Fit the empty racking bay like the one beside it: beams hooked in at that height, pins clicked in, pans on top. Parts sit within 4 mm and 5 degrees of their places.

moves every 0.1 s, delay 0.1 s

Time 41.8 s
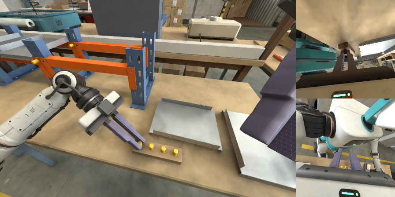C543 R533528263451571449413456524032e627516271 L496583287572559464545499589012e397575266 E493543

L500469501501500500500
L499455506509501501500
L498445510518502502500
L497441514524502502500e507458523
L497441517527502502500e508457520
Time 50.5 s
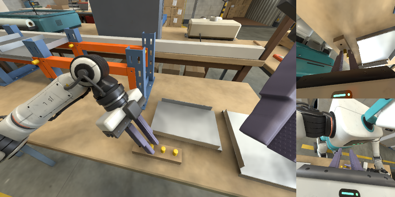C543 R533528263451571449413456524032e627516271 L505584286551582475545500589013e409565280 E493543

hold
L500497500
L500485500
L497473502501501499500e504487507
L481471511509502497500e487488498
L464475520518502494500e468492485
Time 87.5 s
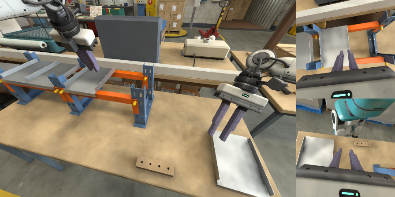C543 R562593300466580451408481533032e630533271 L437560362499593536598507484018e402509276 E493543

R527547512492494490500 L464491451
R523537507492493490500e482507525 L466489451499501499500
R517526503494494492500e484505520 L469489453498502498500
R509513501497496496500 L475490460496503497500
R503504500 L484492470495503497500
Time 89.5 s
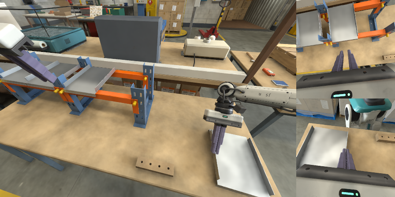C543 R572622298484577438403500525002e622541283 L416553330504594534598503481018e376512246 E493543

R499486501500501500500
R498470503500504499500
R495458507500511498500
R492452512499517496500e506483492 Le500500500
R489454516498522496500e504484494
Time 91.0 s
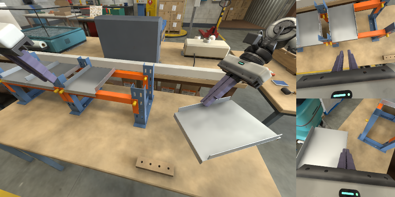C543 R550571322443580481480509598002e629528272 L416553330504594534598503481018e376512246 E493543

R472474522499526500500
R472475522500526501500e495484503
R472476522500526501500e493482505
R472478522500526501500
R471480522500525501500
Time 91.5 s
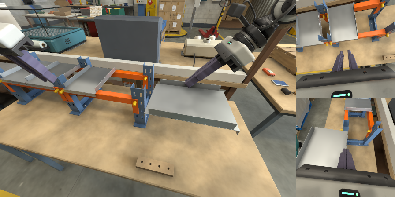C543 R534558335441579513531507595002e627521274 L416553330504594534598503481018e376512246 E493543

R470483522500525501500
R469485521500526501500
R468488521499526501500
R468491520499525500500
R467496520499525500500e456466519
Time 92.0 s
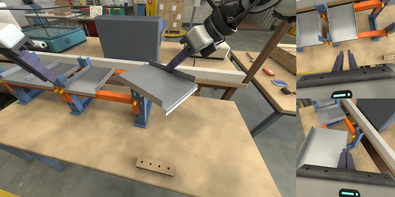C543 R517550346454579541573506568002e615508282 L416553330504594534598503481018e376512246 E493543

R466500520499526500500
R464505519499526500500
R462509518499526500500
R461513517499526499500
R462515517500526499500
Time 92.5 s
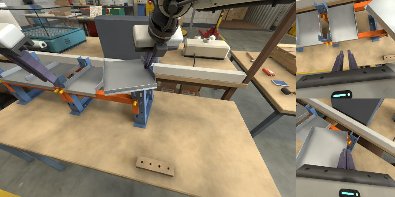C543 R497553356482580557597505524002e583491292 L416553330504594534598503481018e376512246 E493543

R466520519501525499500
R472524521502524499500
R487525520505518498500
R501522517506511497500
R506513511504505499500
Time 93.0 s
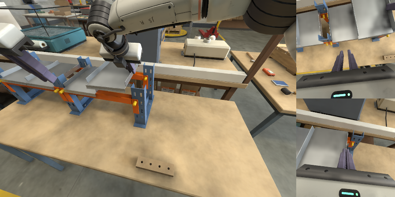C543 R483565366512578562598499482002e545496296 L416553330504594534598503481018e376512246 E493543

hold
hold
R500498499501500501500
hold
hold
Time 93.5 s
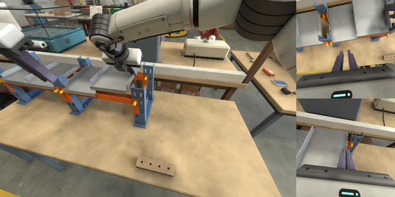C543 R484568368514576563598499480002e542499297 L416553330504594534598503481018e376512246 E493543

R506503498501500503500
R512509496501500504500e514494501
R510512497
R505514498
R501515499
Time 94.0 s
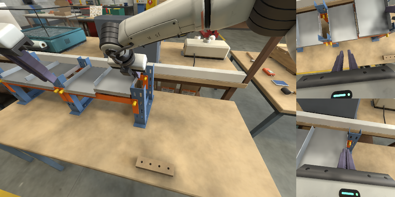C543 R487572367512576564598502480002e546497298 L416553330504594534598503481018e376512246 E493543

R500514500
R499511500
R499508500
R500504499
R500501499
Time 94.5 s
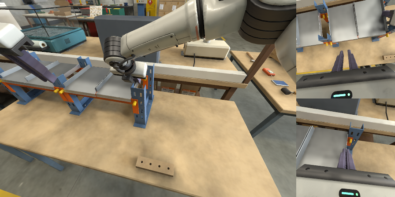C543 R488579367512576564598501480002e545500299 L416553330504594534598503481018e376512246 E493543

hold
hold
R500501500500500500516
R499498500
R499487498501500501500
R500472495
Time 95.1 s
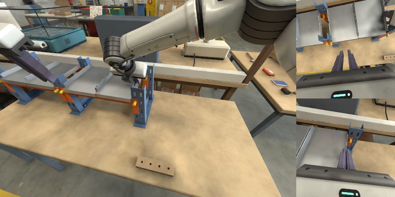C543 R488578367512576563598501480002e545500299 L416553330504594534598503481018e376512246 E493543

R507460489500501500500
R517459484498502499500
R531467481498501499500
R543477478498499500500e545475485
R547481476500498502500
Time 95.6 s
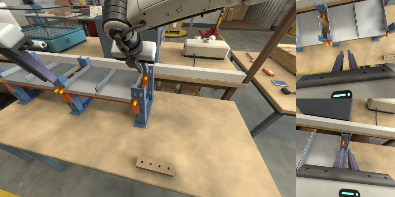C543 R498559359513577563598500479018e555490294 L416553330504594534598503481018e376512246 E493543

R544483477502498503500
R536487483501500501500
R526491490500502499500
R514496495
hold
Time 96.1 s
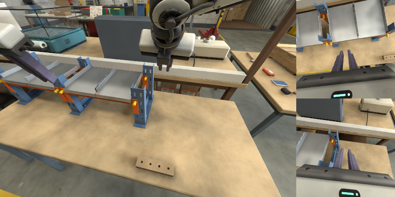C543 R517552350510576564598503480018e579482285 L416553330504594534598503481018e376512246 E493543

R501500500
hold
hold
hold
hold
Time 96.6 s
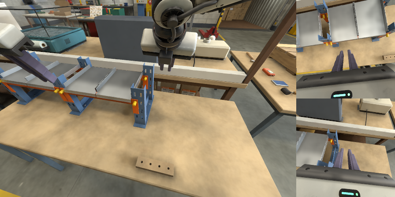C543 R518551350511576564598503480018e580482285 L416553330504594534598503481018e376512246 E493543

hold
hold
hold
hold
hold
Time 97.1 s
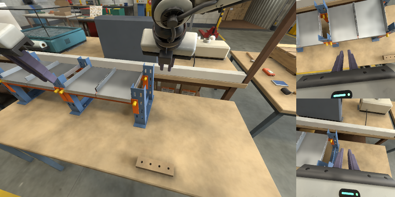C543 R518551350511576564598503480018e580482285 L416553330504594534598503481018e376512246 E493543

done
